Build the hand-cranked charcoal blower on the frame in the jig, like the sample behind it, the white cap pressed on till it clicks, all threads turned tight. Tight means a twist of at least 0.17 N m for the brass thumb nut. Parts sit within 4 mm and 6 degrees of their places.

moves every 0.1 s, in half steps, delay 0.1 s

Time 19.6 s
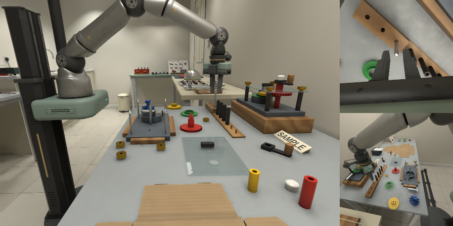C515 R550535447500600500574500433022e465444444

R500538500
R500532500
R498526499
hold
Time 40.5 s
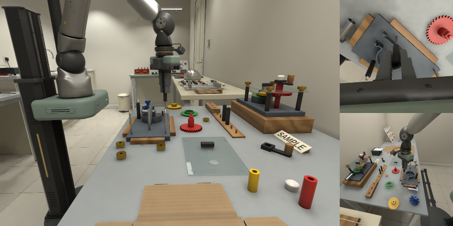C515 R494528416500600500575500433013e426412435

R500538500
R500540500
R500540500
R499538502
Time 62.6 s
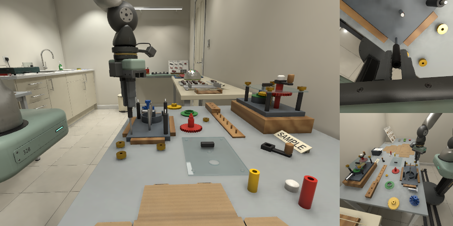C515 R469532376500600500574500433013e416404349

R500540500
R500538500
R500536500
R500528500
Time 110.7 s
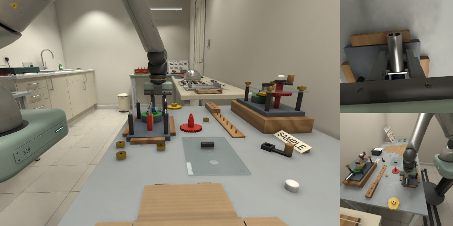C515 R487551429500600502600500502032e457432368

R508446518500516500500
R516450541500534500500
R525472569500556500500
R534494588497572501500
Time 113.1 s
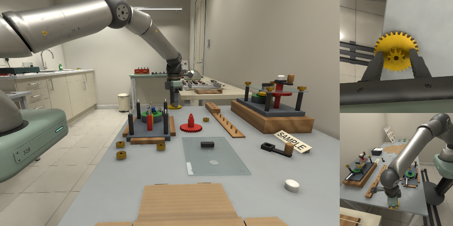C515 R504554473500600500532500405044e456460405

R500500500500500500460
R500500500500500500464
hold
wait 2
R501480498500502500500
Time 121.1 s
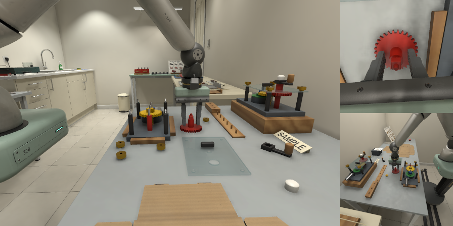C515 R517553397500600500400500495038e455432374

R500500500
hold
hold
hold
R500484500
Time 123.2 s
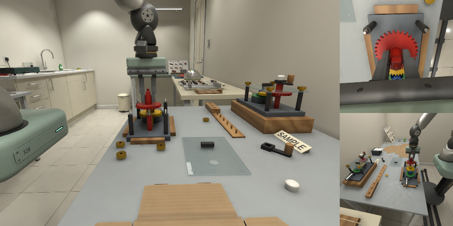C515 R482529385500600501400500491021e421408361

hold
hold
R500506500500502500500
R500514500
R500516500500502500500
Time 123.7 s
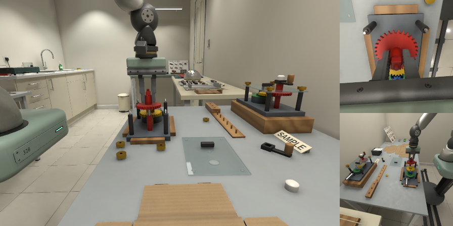C515 R482530385500600501400500491021e422408361

R500514500
hold
hold
hold
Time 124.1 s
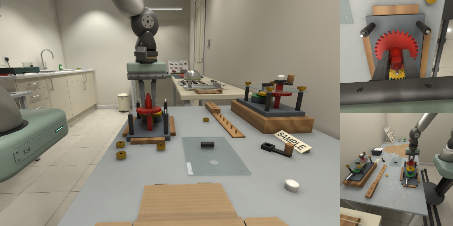C515 R482533385500600501400500492021e424409362

R500502500
R500508500
R500512500
R500512500
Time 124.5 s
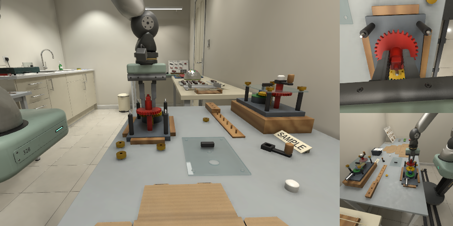C515 R482534385500600501400500492021e424409362

R500512500
R500512500
R500508500
hold
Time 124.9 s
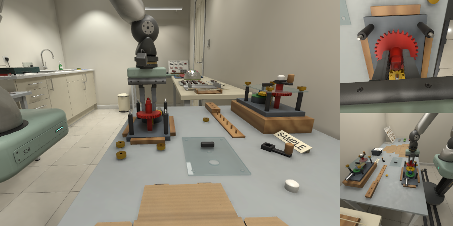C515 R482536385500600501400500492021e426410363

hold
R500504500500500500511
hold
hold
hold
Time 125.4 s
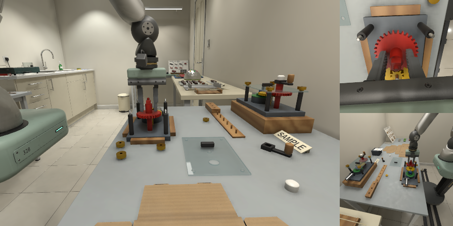C515 R482537385500600501400500492032e426410363

R500490500
R500474500
R500450500
R502428501
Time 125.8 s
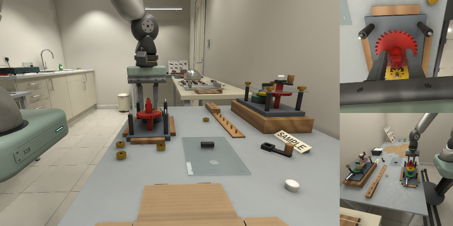C515 R482534385500600501400500492032e425409362

R520432488500480500500
R553458468500446500500
R576496455499424502500
R578528454498418499500
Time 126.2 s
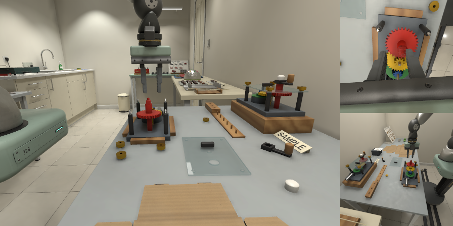C515 R488521382500600501404500473032e420407358

R578548454498420499496
R576554455500422500500
R575556457500422500500
R572556458501424498500
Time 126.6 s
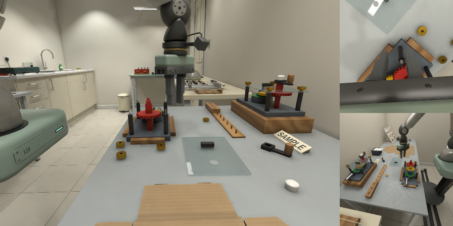C515 R505530371499600500437500423028e437414356

R568556460501430498500
R559556464501438498500e564548463
R545548473499452497500e550542468
R529536482499470497500
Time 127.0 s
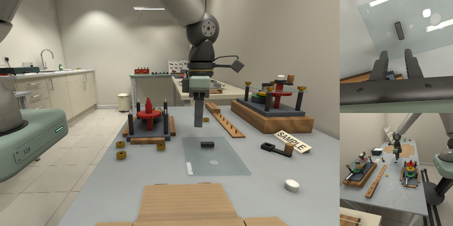C515 R520542363499600500485500401028e453424349

R513522493500484500500
hold
R500502500
hold
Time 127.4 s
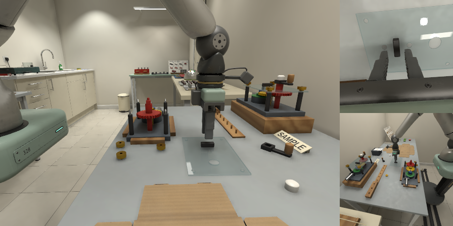C515 R524548360500600500501500400028e458429346

hold
R502516501
R503532499
R503536499
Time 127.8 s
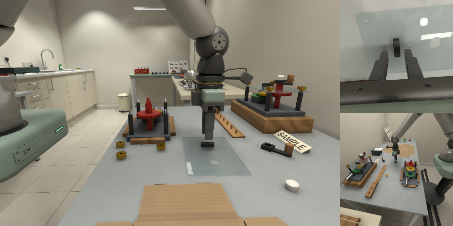C515 R524549360500600500500500400028e458430346

R500530500
R500518500
hold
R500500500
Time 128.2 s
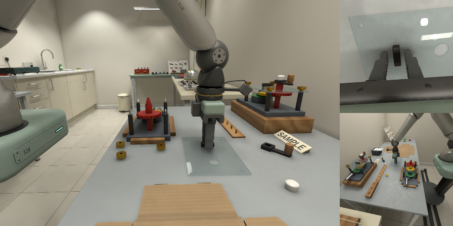C515 R524556360500600500500500400028e462433347

R500500500500500500472
hold
hold
hold
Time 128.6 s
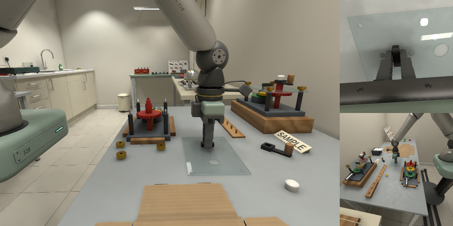C515 R524556360500600500500500400011e462433347

hold
hold
R500482500
R499462502
R493438508
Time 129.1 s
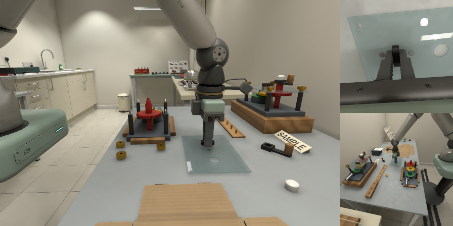C515 R524553360500600500500500400011e461432347

R487420515
R475410525
R468410533
R460416542
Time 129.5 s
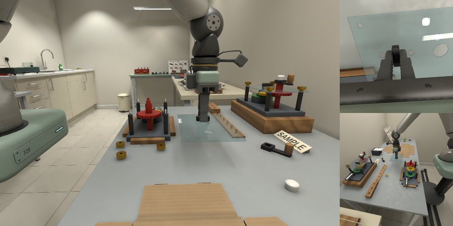C515 R520535364500600500500500400011e451423348

R452424549
R443438557500498500500
R437454563
R433472570
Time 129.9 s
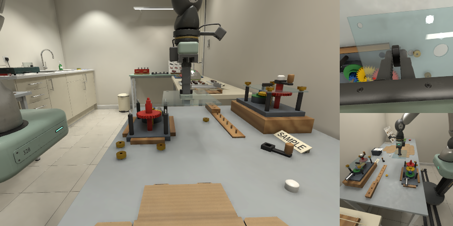C515 R508520376500600500501500400011e437414351

R429484573
R428492575500498500500
R429500573
R434510569
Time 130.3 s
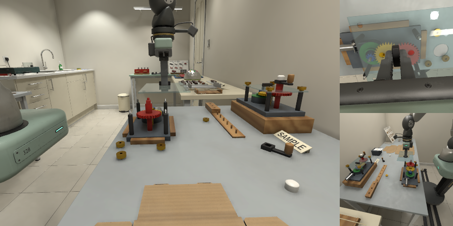C515 R493517392501600500502500400011e427409355

R442520559
R461526540
R479524521
R493514508
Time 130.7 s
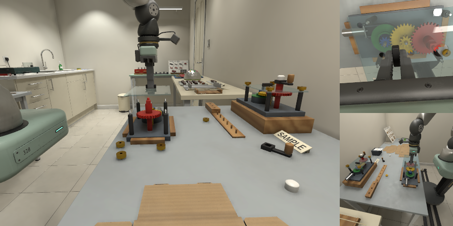C515 R482522403500600500502500400011e424408359

hold
R500500500500498500500
hold
hold
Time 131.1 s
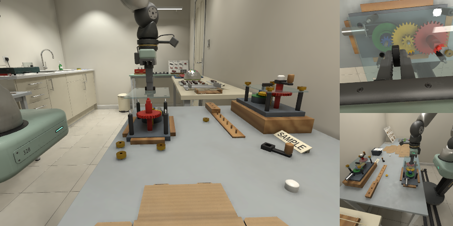C515 R482523404500600500503500400011e425409360

R500508500
R498516499
R500524500
R500528500
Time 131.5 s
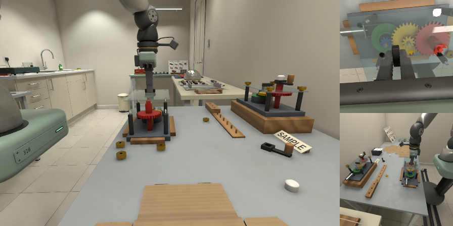C515 R481525404500600500503500400011e426409360

R500526500
R500518500
R500514500
R500514500
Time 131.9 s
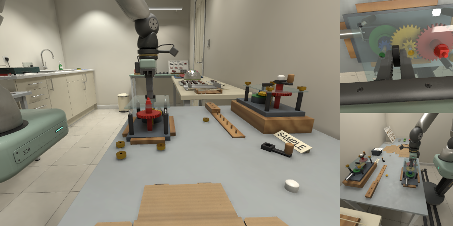C515 R481531404500600500503500400011e429411362

R500514500
R500512500
hold
hold
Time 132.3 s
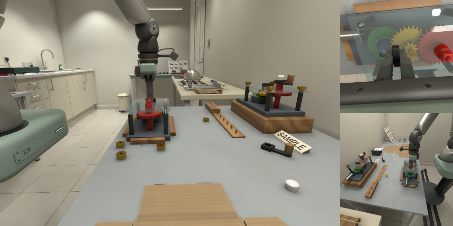C515 R481534404500600500503500400011e431412363

hold
R498502499
R499506497
R499506497
R500506500
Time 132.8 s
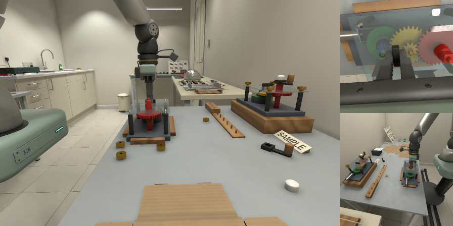C515 R481534404500600500503500400011e431412363

R500508500
R500508500
R500504500
R500502500500500500500
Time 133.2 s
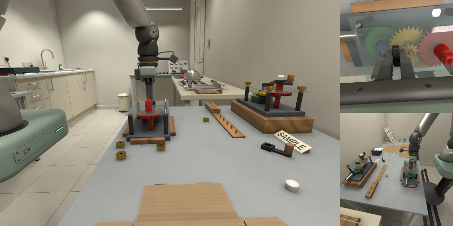C515 R481536404500600500503500400011e432413363

hold
hold
R500504500500500500510
R500504500500500500505
hold
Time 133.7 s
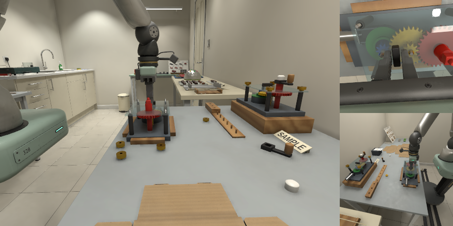C515 R481536404500600500503500400021e432413363

hold
R500492500
R500472500
R519458504500490500524
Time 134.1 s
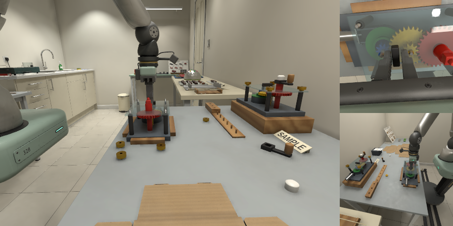C515 R481535404500600500503500400016e432412363

R549454511500474500500
R579468519500458500500
R595490523500448500500
R603516525500444500500
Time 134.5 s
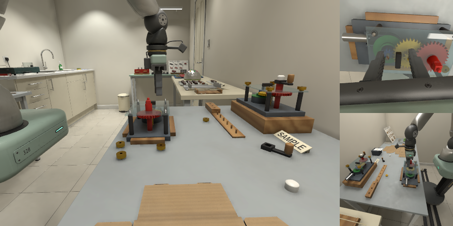C515 R491527406500600500521500402040e434413362

R604536524500446500500
R599548523500448500500
R595556523501450498500
R589558522501452498500
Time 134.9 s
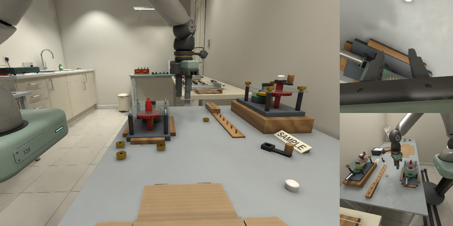C515 R514533411499600500559500420040e453427364

R582558521501454498500
R566554517501464498500
R543542510501478498500
R521526507501490498500
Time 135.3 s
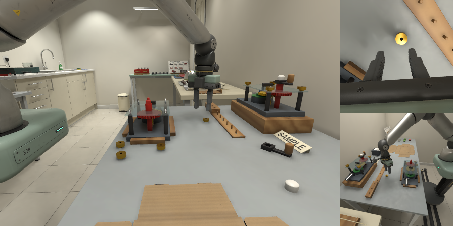C515 R532545415499600500582501443040e468445367

hold
hold
R498500499498500499500
hold
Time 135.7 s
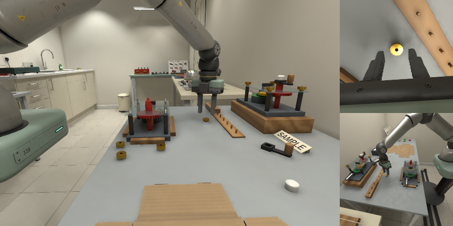C515 R534549416500600500585500447040e470449368

hold
R500516500500490500500
R500532500502484501500e514520492
R503536499502488501500e516522493
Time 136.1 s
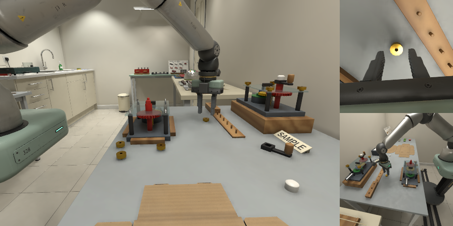C515 R534550416500600500587500450040e470449368

R501530498e510516499
R499518502
hold
hold
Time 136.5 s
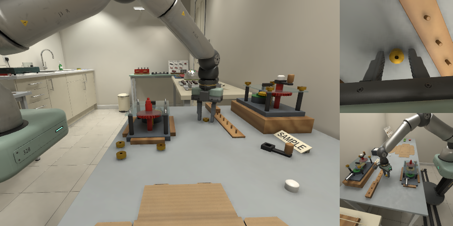C515 R534557416500600500589501455040e472453368

R500500500500500500460
hold
hold
hold
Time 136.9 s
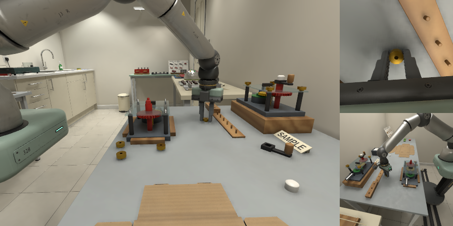C515 R534556416500600500589500455023e472453368

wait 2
R500484500
R496466500500492500500
R478452499500466500500
R461448501500436500500
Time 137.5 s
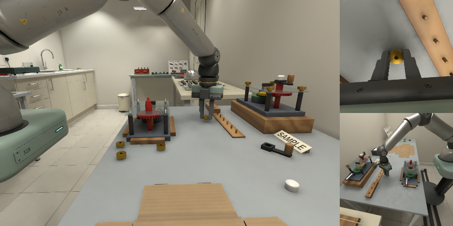C515 R534553416500600500590500457023e471451367

R449448501500416500500
R443452500500406500500
R438456500500402500500
R438458500500402500500
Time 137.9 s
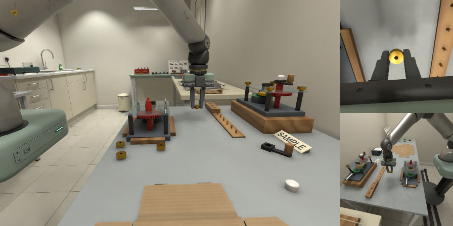C515 R523542416500600500599500515023e466440360

R439460503499402502500
R440458501499402502500e483474461
R440460501500402500500
R440464501500404500500
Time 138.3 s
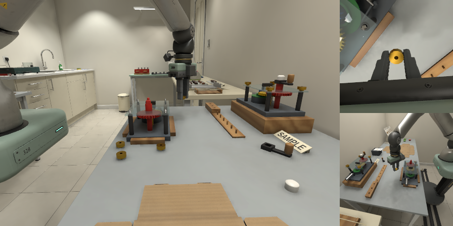C515 R510532416500600500561500579023e461433352

R442482502499406502500
R447500500499414502500
R464514498499440502500
R479520500500466500500
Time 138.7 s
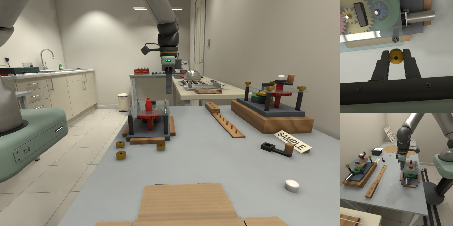C515 R497528417500600500494500600023e458429346

R493516501502486501500
hold
R499500502500500500500
hold
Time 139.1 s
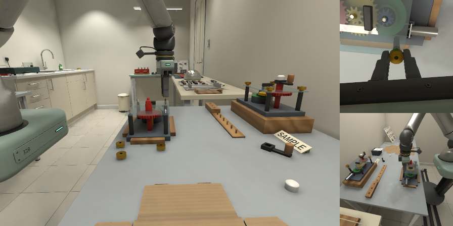C515 R494531416500600500479500598023e459430344

R500500500
R503504499
R502510501
R502514501
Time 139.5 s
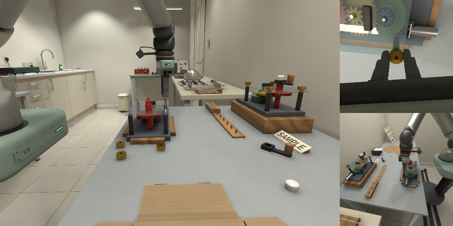C515 R494531417500600500479500598023e459430345

R500512500
R500512500
R500512500
hold
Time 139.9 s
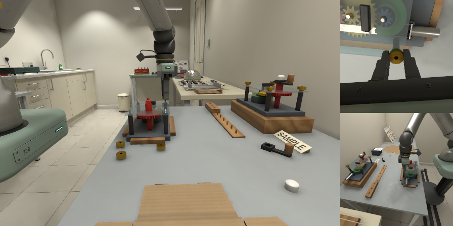C515 R495534417500600500479500598022e460431346

R500504500
hold
hold
R500504500500548500504
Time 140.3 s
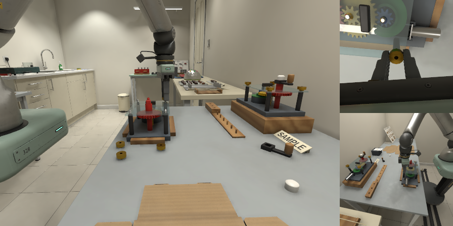C515 R495535417500600500479500598022e461432346

R500504500500596500500
R500504500500612500500
R500504500500614500500
R500504500500614500500e478484527
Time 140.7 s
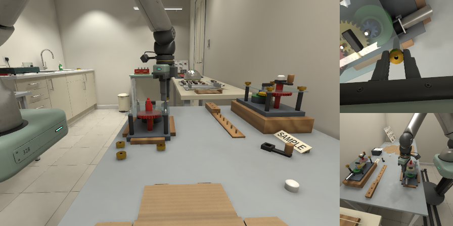C515 R495535417500600500545500589022e457428350

R499504502500614500500
R499504502500614500500
R501504503500614500500
R501502503500614500500
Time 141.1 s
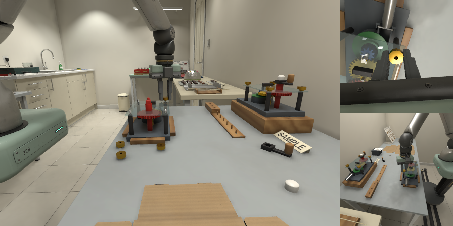C515 R494535416500600500597500524022e451424356

R501502503500614500500
R501502503500614500500
R501502503500614500500
R502502501500614500500
